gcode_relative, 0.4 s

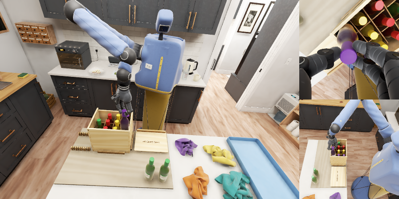R 669 -23 420, -2 -2 -100, -42 -91 3, 16, tips 0 -24 175, 15 15 177, -15 14 178. Base. Camera 1250 305 1016, -77 -22 -59, -34 94 9

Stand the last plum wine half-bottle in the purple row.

G91 G1 X0.5 Y-0.8 Z-9.5 A0.0 B0.0 C0.0 S1.3
